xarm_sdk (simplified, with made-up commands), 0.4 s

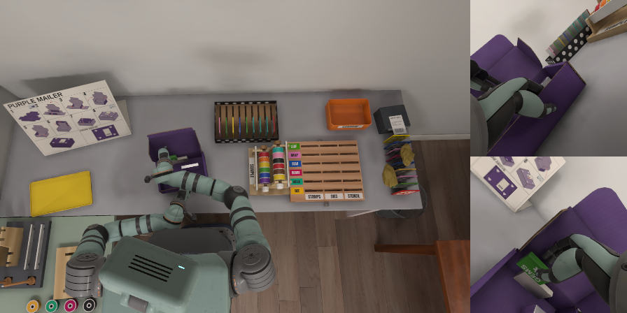R 470 113 914, 11 1 -99, 98 17 11, 21, tips 13 22 105, 18 56 105, 3 56 105. L 346 18 837, 32 -13 -94, -93 13 -33, 0, tips 13 -40 103, 19 -52 104, 5 -47 104. Base. Camera 102 -189 2206, 27 0 -96, -3 -100 -1
right.set_servo_cartesian([470.4, 112.7, 914.1, 173.7, 0.4, 99.7])
right.set_gripper_position(223)
right.move_thumb(13.0, 22.2, 104.8)
right.move_index(18.2, 56.3, 105.3)
right.move_middle(3.4, 55.6, 105.2)
left.set_servo_cartesian([345.6, 18.0, 836.9, -160.5, -4.6, -99.7])
left.set_gripper_position(0)
left.move_thumb(13.2, -40.0, 103.1)
left.move_index(18.6, -52.5, 104.4)
left.move_middle(4.8, -47.3, 103.5)
base.move(0.0, 0.0, 0.0)

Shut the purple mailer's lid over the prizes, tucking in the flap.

right.set_servo_cartesian([471.7, 114.7, 896.8, 173.8, 0.3, 99.6])
right.set_gripper_position(230)
right.move_thumb(12.9, 22.4, 104.8)
right.move_index(18.2, 56.1, 105.4)
right.move_middle(3.4, 58.2, 105.1)
left.set_servo_cartesian([345.5, 18.1, 836.5, -160.5, -4.6, -99.7])
left.move_thumb(13.2, -68.1, 85.1)
left.move_index(17.6, -42.5, 100.4)
left.move_middle(4.0, -32.0, 95.3)
base.move(0.2, 0.0, 0.0)
